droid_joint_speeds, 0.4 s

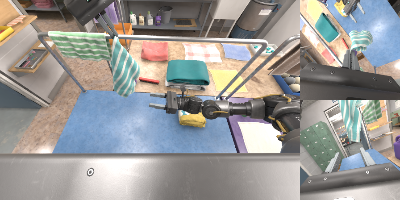R joints 55 42 -104 111 19 20 62, 417 -10 1149, 10 99 9, 98 -8 -17, 60. L joints 139 28 -111 109 -56 32 32, 499 120 1425, 19 -30 -93, -48 80 -35, 2. Torso joints 943. Base. Head 0 58. Camera 119 0 1624, 53 0 -85, 0 -100 0

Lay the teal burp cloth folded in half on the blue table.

[-0.29, -0.30, 0.10, -0.43, 0.36, 0.47, 0.18, 0.45, 0.01, 0.01, 0.01, 0.02, 0.00, 0.00, 0.02, 0.97, 0.001, 0.000, 0.000, 0.000, 0.00, 0.00]
